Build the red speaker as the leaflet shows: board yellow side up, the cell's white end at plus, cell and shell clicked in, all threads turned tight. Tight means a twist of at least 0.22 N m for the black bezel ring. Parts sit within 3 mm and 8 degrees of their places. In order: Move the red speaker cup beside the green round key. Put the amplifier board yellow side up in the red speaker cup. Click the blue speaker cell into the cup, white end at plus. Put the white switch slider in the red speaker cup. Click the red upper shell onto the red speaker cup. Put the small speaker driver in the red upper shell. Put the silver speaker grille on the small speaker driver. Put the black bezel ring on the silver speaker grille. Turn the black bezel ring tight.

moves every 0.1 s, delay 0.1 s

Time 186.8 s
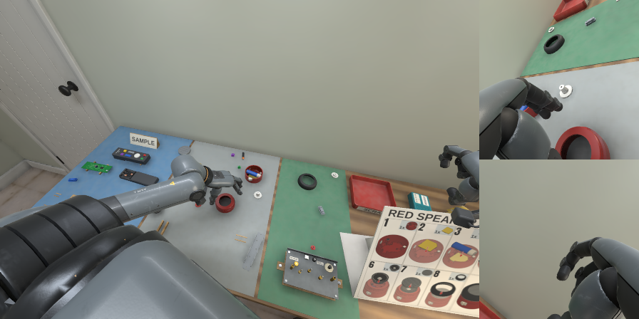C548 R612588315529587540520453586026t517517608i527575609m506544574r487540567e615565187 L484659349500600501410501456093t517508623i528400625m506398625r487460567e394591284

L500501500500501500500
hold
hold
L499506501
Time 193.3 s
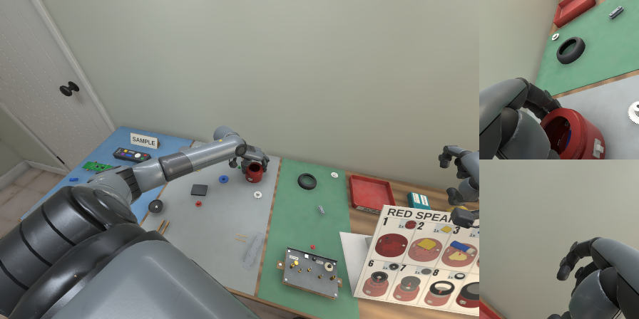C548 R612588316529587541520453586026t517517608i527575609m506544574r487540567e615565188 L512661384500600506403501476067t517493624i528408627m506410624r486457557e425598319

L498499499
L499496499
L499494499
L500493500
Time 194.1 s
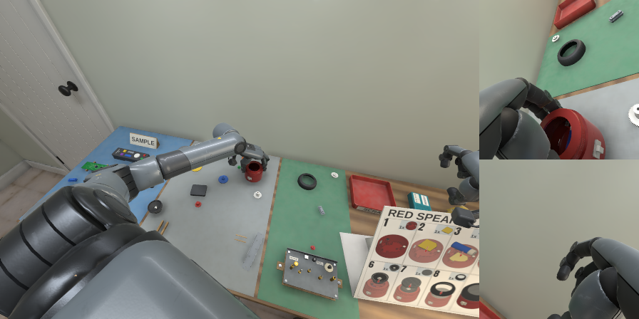C548 R612588315529587540520454586026t517517608i527575609m506544574r487540567e615565187 L511659383499600504403500477067t516492624i528408627m506410624r486457557e424596318

L500504500t503465495i499513501m500519498
L500505500t501488500i500504501m500507500
L500503500t500501500i500499500m500499500
Lt500501500i500499500
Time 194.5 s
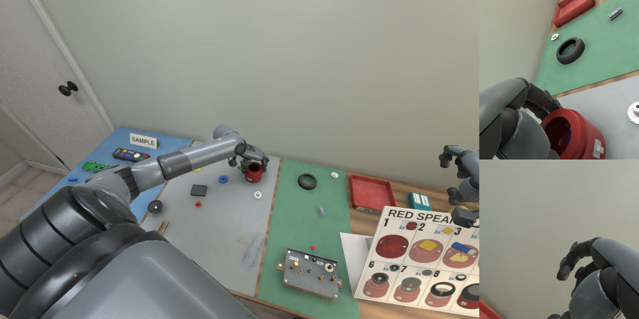C548 R612588315529587540520454586026t517517608i527575609m506544574r487540567e615565187 L512661383499600504403500477068t516494624i528407627m506409624r486457557e424597318

Lt500501500i500498500m500498500
Lt500501500i500498500m500498500
Lt500505499i500495499m500495500r500501501
Lt501513499i501493498m500492500r500501505
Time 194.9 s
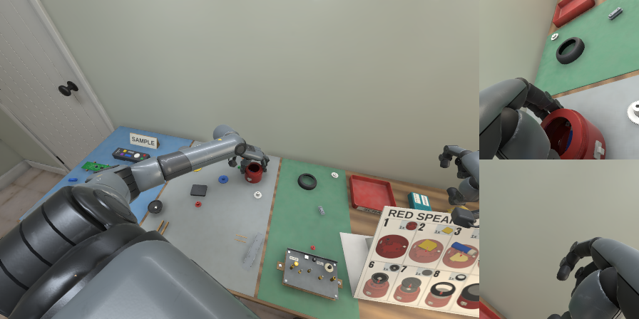C548 R612588315529587540520454586026t517517608i527575609m506544574r487540567e615565187 L511661383499600504403500477074t516496624i528404627m506407624r486457557e424597318

Lt501511499i501492497m500495500r500503507
Lt501506500i501493498m500498500r500502507
L500497500t500499500r500501505
L500491500r500500503
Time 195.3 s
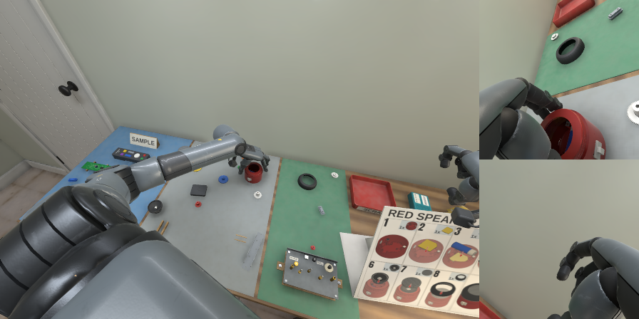C548 R612588315529587540520454586026t517517608i527575609m506544574r487540567e615565187 L511661383499600504403500477091t517507623i529398625m506401624r487460564e424597318

L498485499t500495500i500503500m500503500r500500502
L493479497500503500500t500490500i499510500m500509500
L486475494500506500500t500493500i499511500m500512500
L473477488499511500500t500493500i499509499m500505500
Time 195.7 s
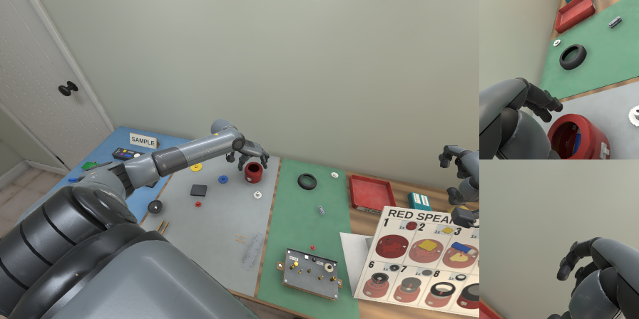C548 R612588315529587540520454586026t517517608i527575609m506544574r487540567e615565187 L510653382499600505402500480078t517499623i528403626m506407624r487460566e422595318

L461483483499516500500t500495500i499508499m500505500
L451491480499520500500t500486500i500504501m500505500r500500499e469480486
L446497478499522500500t500498500i500502500m500502500r500500501e471482483
L444500476498523501500i500502500
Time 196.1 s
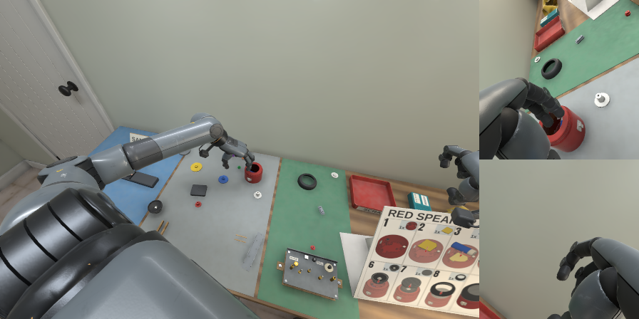C548 R612588315529587540520453586026t517517608i527575609m506544574r487540567e615565187 L492647375500600504400500504060t517490623i527412625m506414624r487460566e409586315

L444501476498523501500r500500501
L444501476498523500500
L443501477498523500500
L443501477499524501500
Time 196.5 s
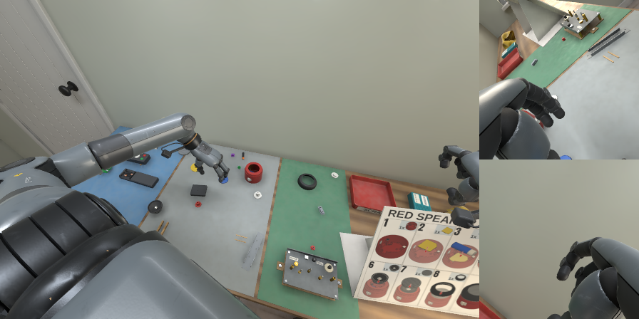C548 R612588315529587540520454586026t517517608i527575609m506544574r487540567e615565187 L468647365501600503407500537063t517493623i527413625m506413624r487460567e398579307

L443501476499524501500
L443501476498523501500
L443501476498523501500
L444503477498523501500
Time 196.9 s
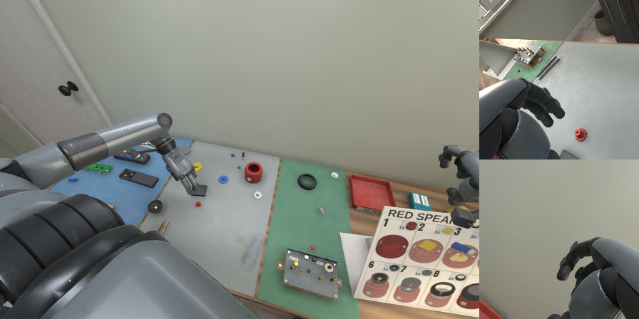C548 R612588315529587540520453586026t517517608i527575609m506544574r487540567e615565187 L444647355501600502426499567063t517493623i527413625m506413624r487460567e392572300

L447507478499522501500
L454516481499520501500
L462523484499517501500e498498497
L474524489499512501500
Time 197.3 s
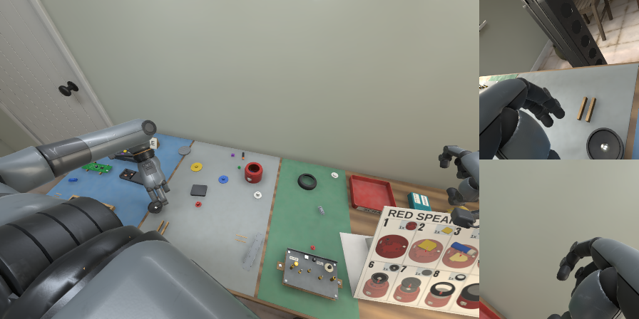C548 R612588315529587540520453586026t517517608i527575609m506544574r487540567e615565187 L423652347501600501450500587063t517493623i527413625m506413624r487460567e388568295

L485519494499508501500
L494511497
hold
hold
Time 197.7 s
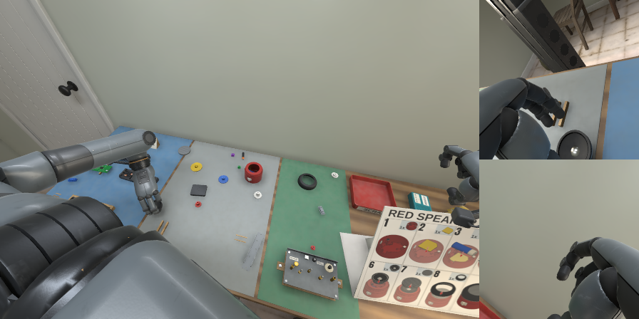C548 R612588315529587540520454586026t517517608i527575609m506544574r487540567e615565187 L417658344500600499459501591063t517493623i527413625m506413624r487460567e388569295

hold
L501506501
L502512501
L502514501
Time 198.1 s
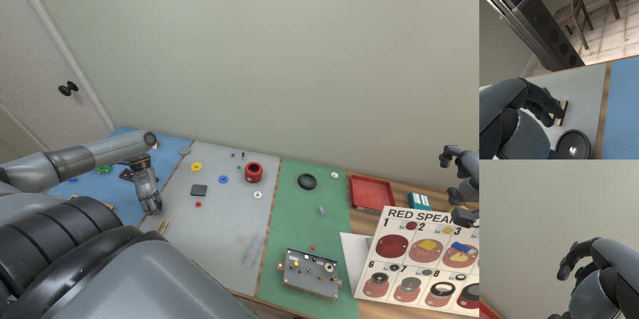C548 R612588315529587540520453586026t517517608i527575609m506544574r487540567e615565187 L418660344500600499459501591063t517493623i527413625m506413624r487460567e389570295

L501513501
L501510500
L500507500
L499504500501500500500
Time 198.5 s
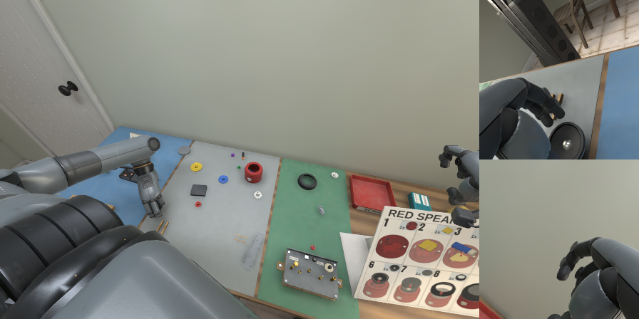C548 R612588315529587540520454586026t517517608i527575609m506544574r487540567e615565187 L418665344500600499459501591063t517493623i527413625m506413624r487460567e390574296

hold
hold
hold
Lt500493500i499505500m500505500
hold
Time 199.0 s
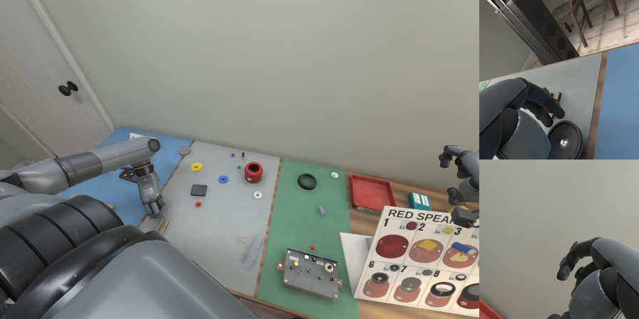C548 R612588315529587540520454586026t517517608i527575609m506544574r487540567e615565187 L418666344500600500459500591063t517493623i527414625m506413624r487460567e390574296

Li500505500m500505500
Lt500495500i500505500m500505500
Lt500496500i500505500m500505500
Lt500496500i500505500m500505500
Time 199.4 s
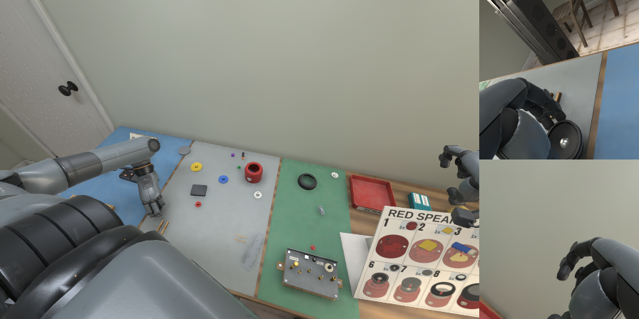C548 R612588315529587540520454586026t517517608i527575609m506544574r487540567e615565187 L418666344500600500459500591050t517486623i527420625m506420624r487460567e390574296

Lt500500501i500501500m500501500
Lt500495500i500501500m500501500r500500499
Lt501491499i500503499m500502499r500500497
Lt501488499i500504500m500504499
Lt501490499r500500497
Lt501490499i499506500m500506499r500500497
